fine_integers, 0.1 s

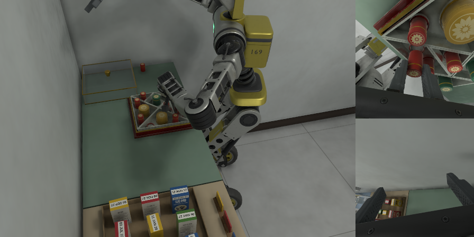R 570 139 1270, 51 70 -50, 52 -71 -47, 110. L 245 174 841, -22 -37 -90, 86 -50 0, 26. Base. Camera 175 1198 1720, 6 -73 -68, -100 -7 0
57043,13893,127020,-22099,-4179,-9496,11000,24533,17381,84087,24898,14334,-5588,2551,0,0,0

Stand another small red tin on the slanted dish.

57028,13902,127033,-22100,-4180,-9499,11000,24543,17451,83085,24900,14364,-5548,25,8,7,5
